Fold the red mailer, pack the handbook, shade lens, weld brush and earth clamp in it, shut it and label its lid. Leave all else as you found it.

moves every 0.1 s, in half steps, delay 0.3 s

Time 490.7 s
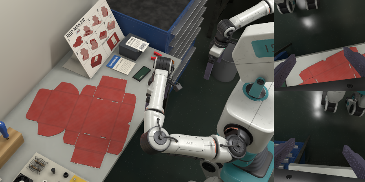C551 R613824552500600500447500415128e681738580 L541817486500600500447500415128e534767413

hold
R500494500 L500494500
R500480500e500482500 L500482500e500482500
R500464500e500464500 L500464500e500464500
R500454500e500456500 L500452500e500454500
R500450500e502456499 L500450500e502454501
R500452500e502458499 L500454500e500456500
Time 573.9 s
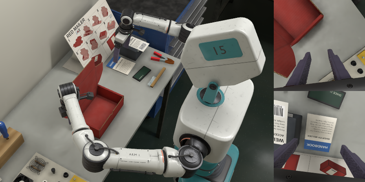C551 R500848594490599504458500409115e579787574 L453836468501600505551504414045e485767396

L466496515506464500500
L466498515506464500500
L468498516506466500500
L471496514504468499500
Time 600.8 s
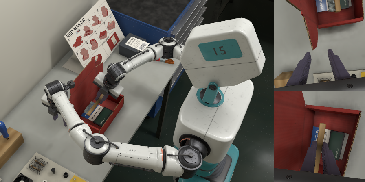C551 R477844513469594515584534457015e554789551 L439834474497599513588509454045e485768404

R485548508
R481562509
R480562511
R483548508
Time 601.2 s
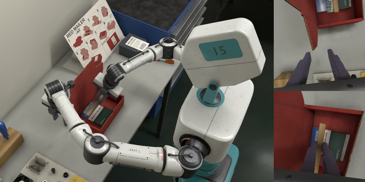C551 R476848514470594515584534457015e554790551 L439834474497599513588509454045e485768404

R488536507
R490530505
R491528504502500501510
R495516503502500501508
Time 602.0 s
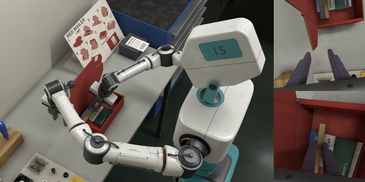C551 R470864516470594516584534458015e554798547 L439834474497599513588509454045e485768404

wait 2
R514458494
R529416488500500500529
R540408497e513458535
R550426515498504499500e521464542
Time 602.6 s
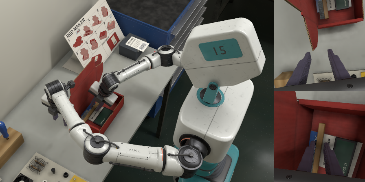C551 R471864516470594516584534458023e554798547 L439834474497599513588509454045e485768404

R549456531496516499500
R549486546495530496500
R557502560495536494500
R567504571495536496500
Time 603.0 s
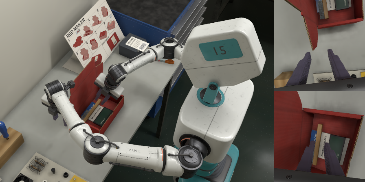C551 R479847516469594515583535456036e557791554 L439834474497599513588509454045e485768404

R571504577495536496500
R571504579495538496500
R569504576495538496500
R571506577493536496500e571496543
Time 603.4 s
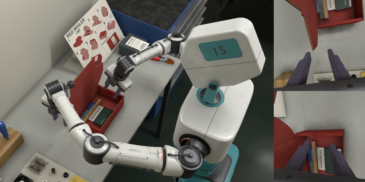C551 R491845529475595518570531436052e566792564 L439834474497599513588509454045e485768404

R571506577493536496500
R571504577495536496500
R571504577495536496500
R571504577495536496500
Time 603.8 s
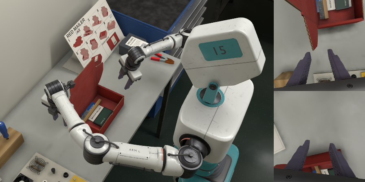C551 R507847546482596520550526418052e581793574 L439834474497599513588509454045e485768404

R571504577495538496500
R569504576495538496500
R569504576495536496500
R571504577495536496500
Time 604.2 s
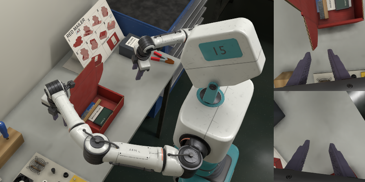C551 R523847563489597520526522406052e598792580 L439834474497599513588509454045e485768404

R571502577495536496500
R571504577495536496500
R569504576495536496500
R568504574495536496500
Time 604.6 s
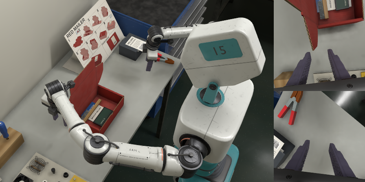C551 R538848579496598517499517401052e614789583 L439834474497599513588509454045e485768404

R557506562497532497500
R544516548497524497500
R540544541498514499500
R537568538
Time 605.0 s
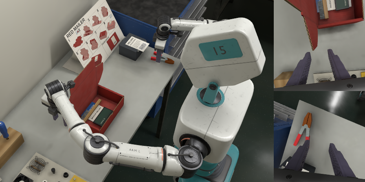C551 R554849596503599513472513405052e627785583 L439834474497599513588509454045e485768404

R524548524
R508516509
hold
hold
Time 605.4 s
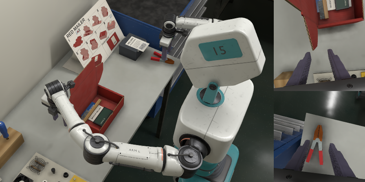C551 R563858606505599510461511409052e633785582 L439834474497599513588509454045e485768404

R502516499
R505530497
R505538497e500500500
R501534498
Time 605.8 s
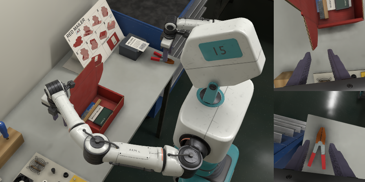C551 R564860607505599511461512409052e633785582 L439834474497599513588509454045e485768404

R498520499
hold
hold
R500500500500500500492
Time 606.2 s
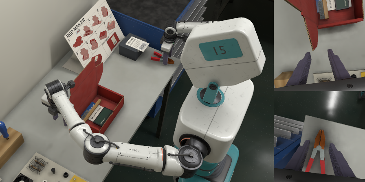C551 R565867606505599511461512409052e633785582 L439834474497599513588509454045e485768404

hold
hold
R500500500500500500492
hold
R500500500500500500492
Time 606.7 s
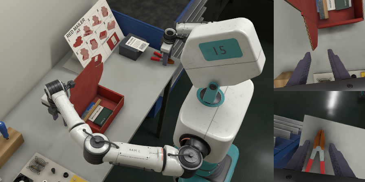C551 R565868606505599511461512409045e633786582 L439834474497599513588509454045e485768404

hold
R500500500500500500492
hold
hold
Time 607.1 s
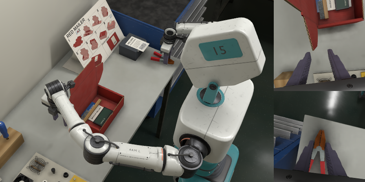C551 R565868606505599511461512409031e633786582 L439834474497599513588509454045e485768404

hold
hold
R499466498
R497432495500498500500
R491412489500484500500
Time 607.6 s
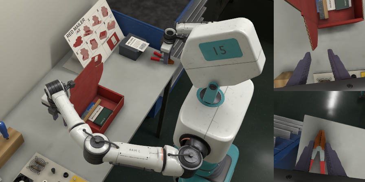C551 R565868606505599511461512409030e633786582 L439834474497599513588509454045e485768404

R483410480499470498500
R472424467496468499500
R461448455496470499500
R448474441498468499500
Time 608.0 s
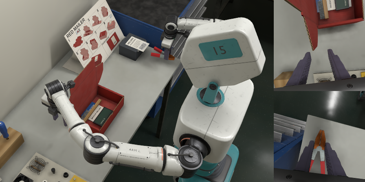C551 R564856605504599511466512407029e634783582 L439834474497599513588509454045e485768404

R439490430498464499500
R433498422496462499500e438514505
R428500419496462499500e430514503
R428500417496464499500
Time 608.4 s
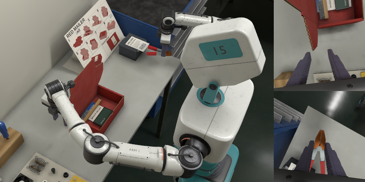C551 R556844596503599510490510401029e628783583 L439834474497599513588509454045e485768404

R428500417496464501500
R428498417496462501500
R427498416496462501500
R427498416496464501500
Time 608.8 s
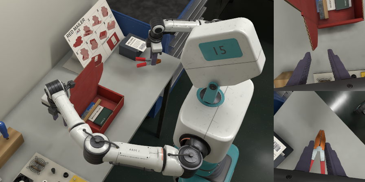C551 R540844578502600508518508402029e613787583 L439834474497599513588509454045e485768404

R429500415496464501500
R428498417498462501500e414500467
R428498417498462501500e414498460
R427498416496464501500e417498455
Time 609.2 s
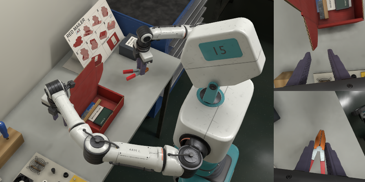C551 R524844560500600505545504411029e594791580 L439834474497599513588509454045e485768404

R428500417496464501500
R428498417498464501500
R430498417498464501500
R441498431498466501500
